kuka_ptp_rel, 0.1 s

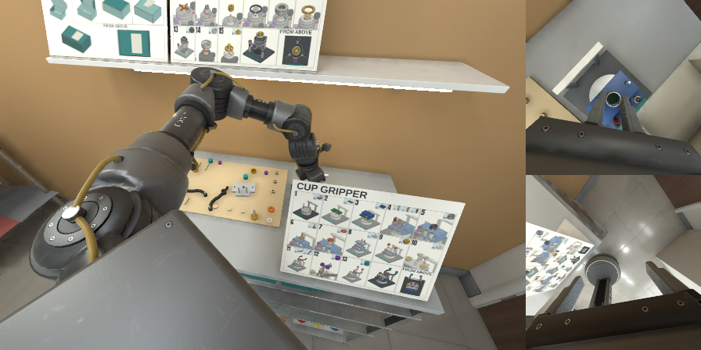R joints 133 31 -119 94 -83 36 146, 528 -288 376, 0 0 -100, 0 -100 0, 110. L joints 96 41 -111 101 -53 -9 -58, 598 256 115, 32 -18 -93, -44 -90 2, 26. Torso joints 824. Base. Head 44 44. Camera 109 57 644, 52 49 -70, 69 -73 0

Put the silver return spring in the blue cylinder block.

L: GRIP(0.0)
